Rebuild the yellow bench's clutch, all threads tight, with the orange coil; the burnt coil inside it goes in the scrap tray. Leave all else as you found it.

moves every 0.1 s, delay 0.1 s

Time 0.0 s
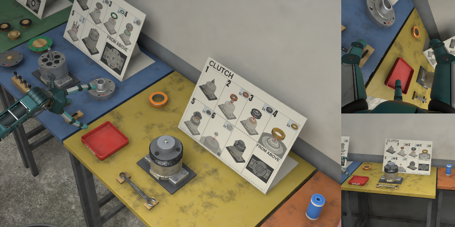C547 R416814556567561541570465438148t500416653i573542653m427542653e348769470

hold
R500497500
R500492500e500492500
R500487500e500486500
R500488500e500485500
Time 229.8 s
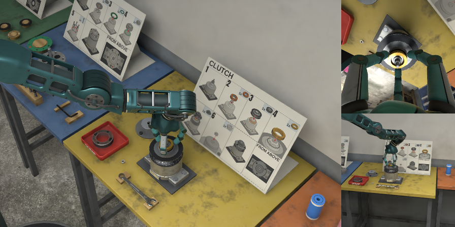C547 R494805501500600499577500436050t500467652i529517652m471516653e444727483

hold
hold
R500500500501501501500t500502500i498499500m503498500
R500500500501503501500t500504500i496498500m505497500
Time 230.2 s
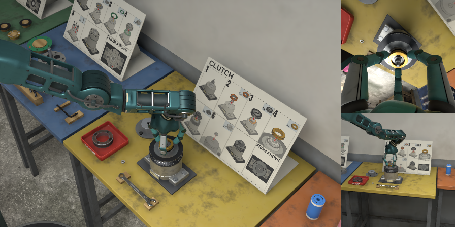C547 R493805501500600499577499436050t500467652i529517652m471516653e444727483

R500500500501504500500
R500500500500507500500t500504500i496498500m505497499
R500500500500523500500t500499500i499500500m502499499
R501500500500540500500t500506498i492495497m509495496
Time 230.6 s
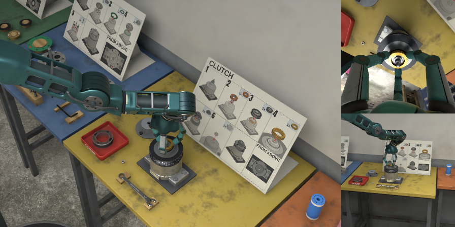C547 R493805501499600500573501431043t500469652i526515653m475515653e443729482

R500500500500551500500t500513495i485491493m517490492
R500500500500554500500t500518493i480488490m522487489
R500500500500556500500
R500500500500556500500m521488490
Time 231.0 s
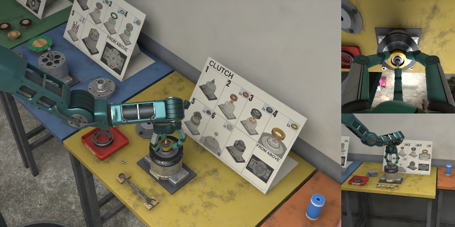C547 R493805501499600500514500401040t500470652i524514652m476514652e431744479

R500499500499556499500
R500499500499556499500
R501499500500556500500
R501499500500555500500
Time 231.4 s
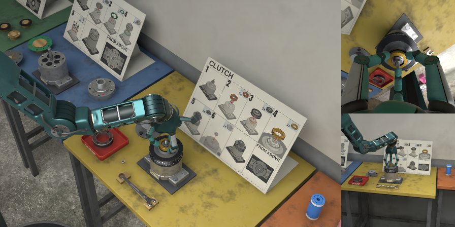C547 R493805501499600500437499422040t500471652i524514652m476514652e417754480

R501499500500537499500
R501499500500516499500
hold
hold
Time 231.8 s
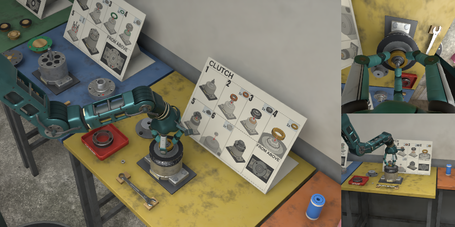C547 R493805501500600501406500466040t500471652i524514652m476514652e412756482

R501499500499498500500t500513495i484490493m518489492
R501499500499497500500t500506498i493496497m508495497
R501499500500496500500t500499500i501500500m499500500
R501499500500492500500t500499500
